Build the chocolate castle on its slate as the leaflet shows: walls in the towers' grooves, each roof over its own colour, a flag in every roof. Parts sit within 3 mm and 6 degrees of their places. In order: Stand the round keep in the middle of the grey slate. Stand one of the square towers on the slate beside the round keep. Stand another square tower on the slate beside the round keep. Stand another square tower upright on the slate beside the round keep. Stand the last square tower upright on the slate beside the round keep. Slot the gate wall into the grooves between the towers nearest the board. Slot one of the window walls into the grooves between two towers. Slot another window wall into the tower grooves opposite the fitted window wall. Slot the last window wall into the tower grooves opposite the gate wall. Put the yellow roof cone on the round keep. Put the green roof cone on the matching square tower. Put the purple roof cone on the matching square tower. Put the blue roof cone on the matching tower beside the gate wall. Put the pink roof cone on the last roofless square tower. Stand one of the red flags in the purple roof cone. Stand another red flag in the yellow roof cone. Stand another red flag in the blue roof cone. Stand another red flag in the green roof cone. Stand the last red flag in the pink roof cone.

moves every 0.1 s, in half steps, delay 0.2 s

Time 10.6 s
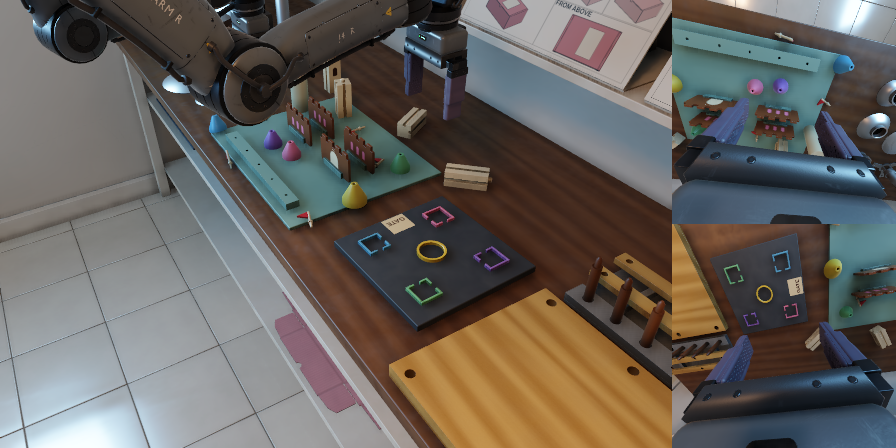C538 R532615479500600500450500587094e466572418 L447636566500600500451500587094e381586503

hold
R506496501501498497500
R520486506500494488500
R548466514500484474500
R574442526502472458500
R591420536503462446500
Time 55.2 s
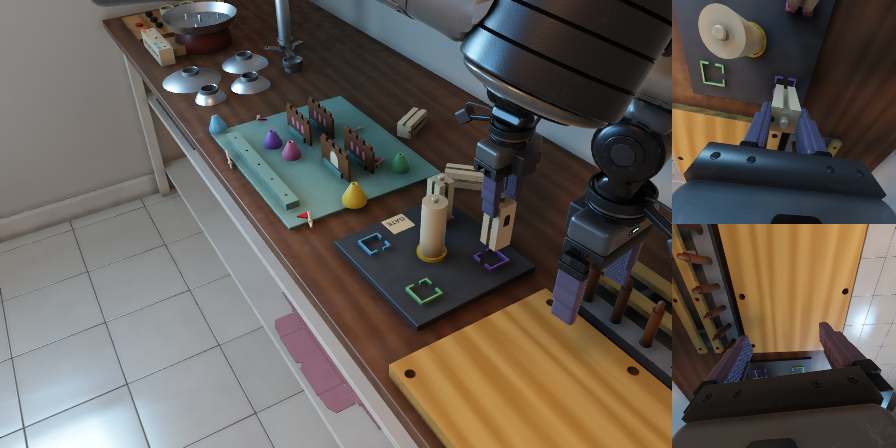C538 R570632384500600500421500439094e529528334 L559655456500600500585500553035e522548508

L500512500
hold
L500500500
hold
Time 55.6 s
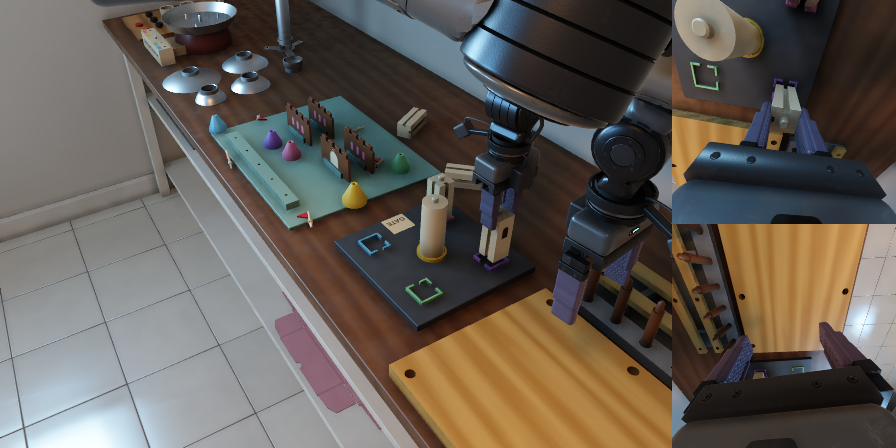C538 R570632384500600500421500439094e529528334 L559658456501600499585500553035e521550506

hold
L500500500
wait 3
L501502502
L499504503
L498512501
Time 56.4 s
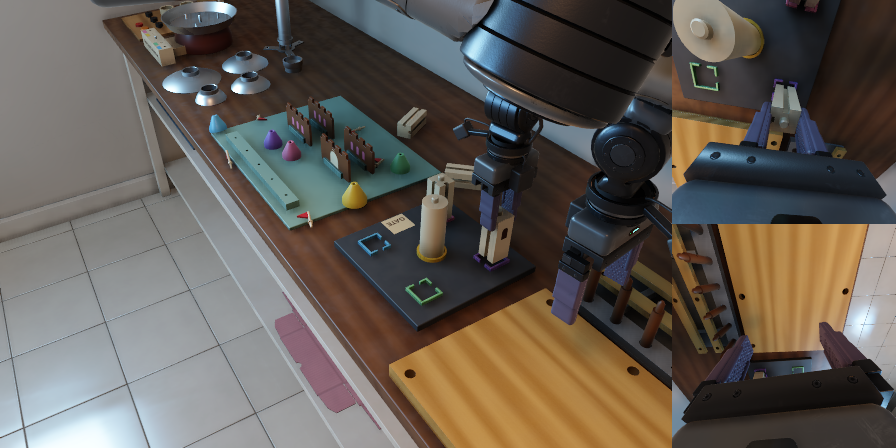C538 R570632384500600500421500439094e529528334 L559659456501600499585500553035e521550506

L498516501
L498516501
L501512502
hold
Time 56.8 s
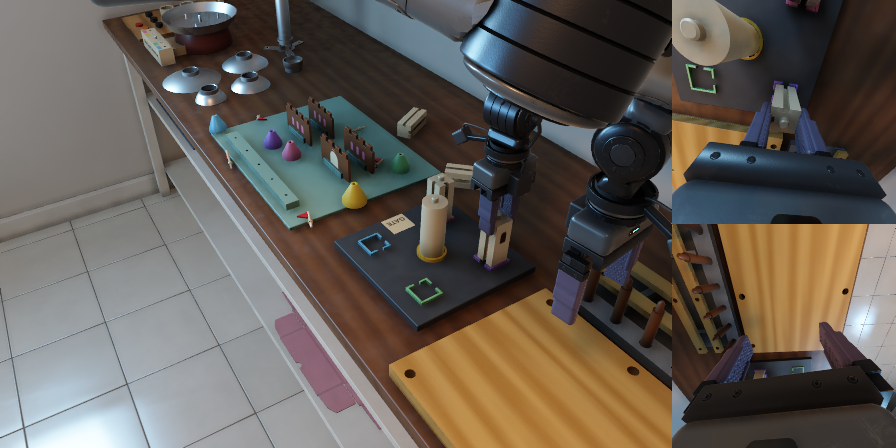C538 R570632384500600500421500439094e529528334 L559662456501600499585500553035e520552505

L500502500
hold
hold
L500504500500500500522
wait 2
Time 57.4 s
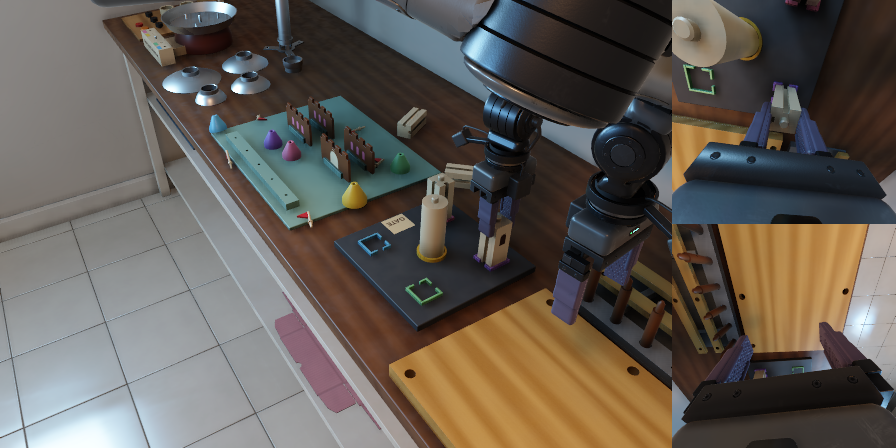C538 R570632384500600500421500439094e529528334 L559662456500600500585500553035e520552504

hold
L500500500
hold
hold
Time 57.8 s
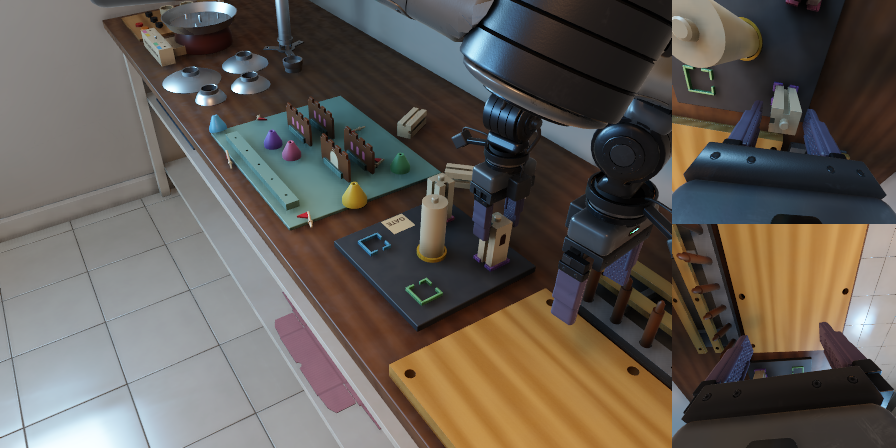C538 R570632384500600500421500439094e529528334 L559663456500600499585500553057e520552504

hold
L500490500
L500476500
L501452502500502500500
L498432504500508500500
L497414509501526502500
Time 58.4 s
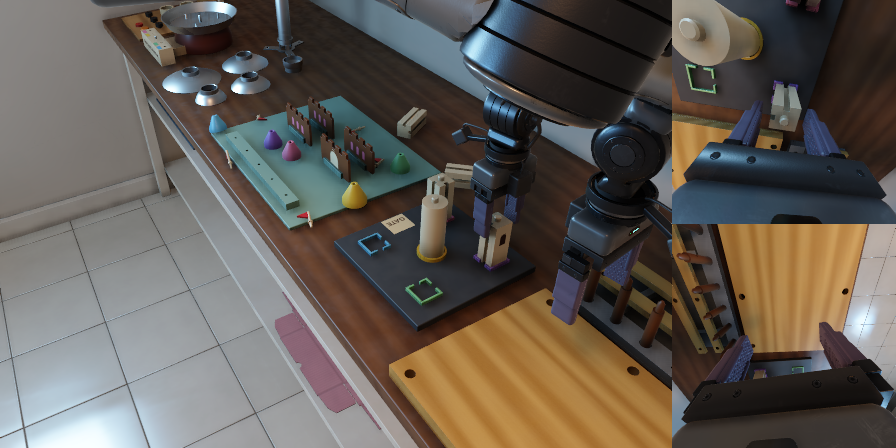C538 R570632384500600500421500439094e529528333 L559659456501600500585500553057e521550508

L493408519501548502500
L486414538500568500500
L476428559500582500500
L469458580501588502500e501442583
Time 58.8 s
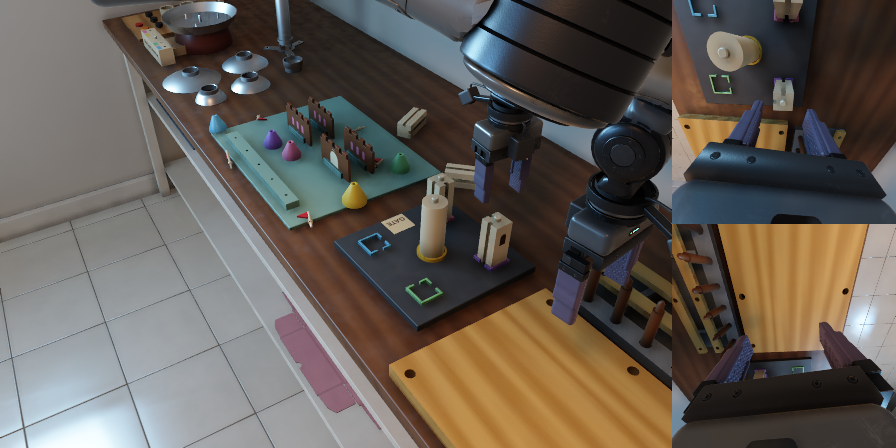C538 R570632384500600500421500439094e529528333 L558640459501600499596499528057e526537520

L466490591501590502500e491454582
L464518595501590502500e484472575
L467534593500590500500e480482568
L470548589500588500500
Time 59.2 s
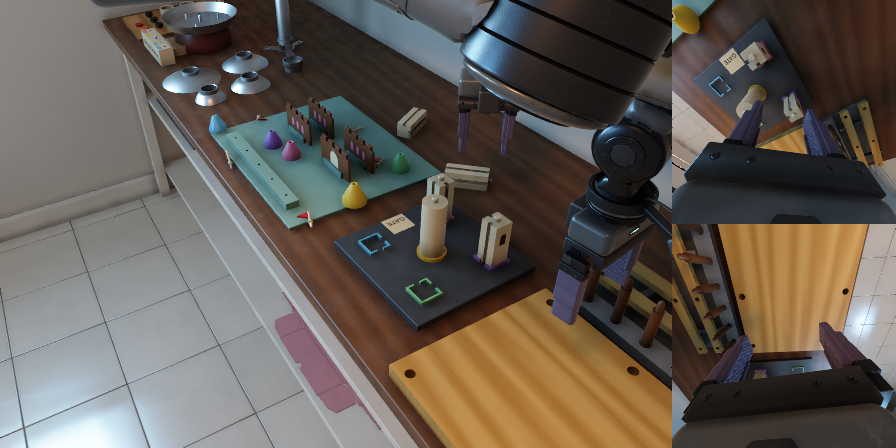C538 R570632384500600500421500439094e529528333 L550634480500600500589500455057e524527538

L475554586500588500500
L478560584500588500500e475520545
L482564579500588500500e465538549
L486568574500584500500e462548544
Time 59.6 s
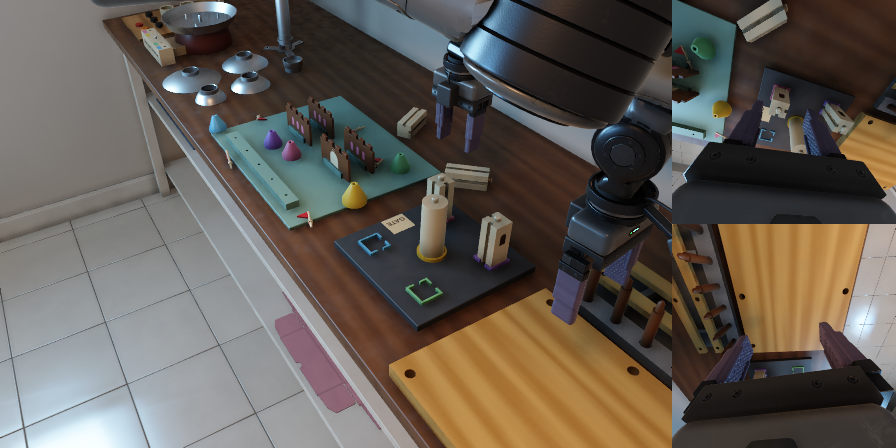C538 R570632384500600500421500439094e529528333 L545644497500600500549500413057e519528550

L493566566502578499500e467546531
L498562556502564499500e475540516
L506556546500546500500e481536508
L518546536499526498500e486534500
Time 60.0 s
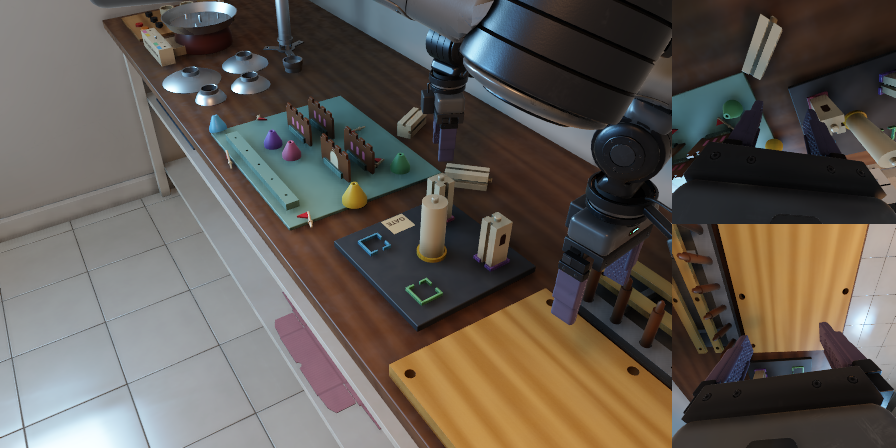C538 R570632384500600500421500439094e529528333 L542660514500600500485500401057e512538556

L527536527499510498500e493528493
L534524523
L536516519500500500500
L534512519
